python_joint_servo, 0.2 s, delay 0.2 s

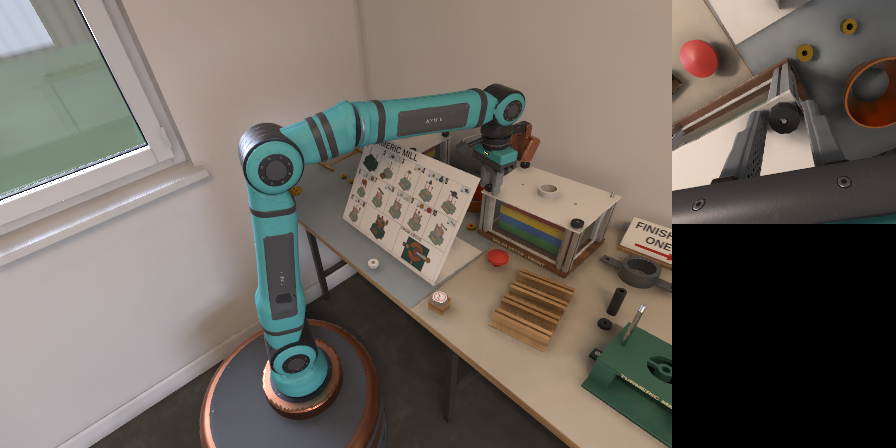R joints 12 5 93 0 82 -1, 692 -137 170, 0 0 -100, 20 98 0, 34. Base. Camera -32 -697 754, 33 73 -60, 85 -51 -15
arm.servo_j([0.213, 0.083, 1.630, -0.001, 1.428, -0.017])
arm.gripper.move(0.034)
base.move(0.000, 0.000, 0.000)

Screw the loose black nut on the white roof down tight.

arm.servo_j([0.213, 0.082, 1.630, -0.001, 1.428, -0.293])
